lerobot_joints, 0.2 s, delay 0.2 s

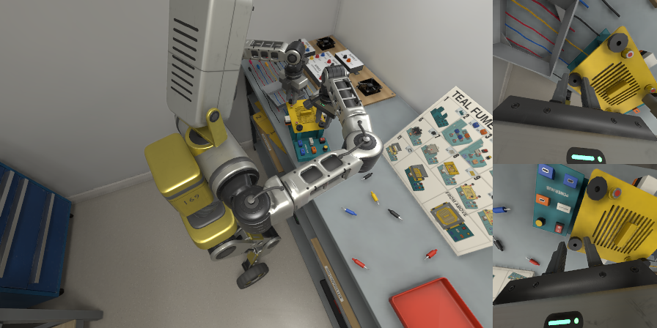R joints 92 6 -90 72 92 -91 58, 486 17 955, 0 0 -100, -14 99 0, 33. L joints 90 43 -86 97 90 -94 -119, 468 194 955, 0 0 -100, 14 -99 0, 24. Torso joints 390. Base. Camera -21 -414 1640, 20 52 -83, 86 -49 -10
{"right_j1.pos": 92.3, "right_j2.pos": 6.5, "right_j3.pos": -89.6, "right_j4.pos": 71.9, "right_j5.pos": 91.8, "right_j6.pos": -91.4, "right_j7.pos": 57.5, "right_grip.pos": 30, "left_j1.pos": 90.1, "left_j2.pos": 43.5, "left_j3.pos": -86.4, "left_j4.pos": 96.7, "left_j5.pos": 90.4, "left_j6.pos": -93.6, "left_j7.pos": -118.6, "left_grip.pos": 22, "t1.pos": 389.9, "forward.pos": 0.0, "left.pos": 0.0, "turn_left.pos": 0.0}

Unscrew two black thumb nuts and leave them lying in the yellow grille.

{"right_j1.pos": 92.3, "right_j2.pos": 6.5, "right_j3.pos": -89.5, "right_j4.pos": 71.9, "right_j5.pos": 91.8, "right_j6.pos": -91.4, "right_j7.pos": 56.8, "right_grip.pos": 1, "left_j1.pos": 89.8, "left_j2.pos": 43.5, "left_j3.pos": -86.0, "left_j4.pos": 96.7, "left_j5.pos": 90.2, "left_j6.pos": -93.8, "left_j7.pos": -107.1, "left_grip.pos": 0, "t1.pos": 389.9, "forward.pos": -0.2, "left.pos": 0.0, "turn_left.pos": 0.0}
